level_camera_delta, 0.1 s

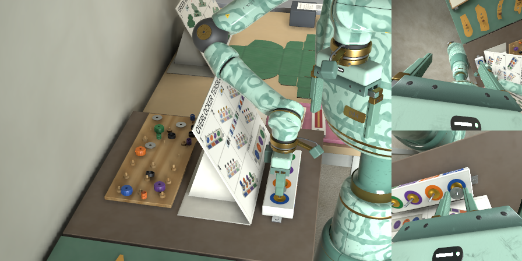R 212 1010 1347, 0 100 0, -23 0 -97, 30. L 264 613 1025, 0 100 0, -66 0 75, 110. Base. Camera 1080, 0 53 85, 100 1 0

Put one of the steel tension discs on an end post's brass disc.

R500506500500500500492 L500500500 B500500500
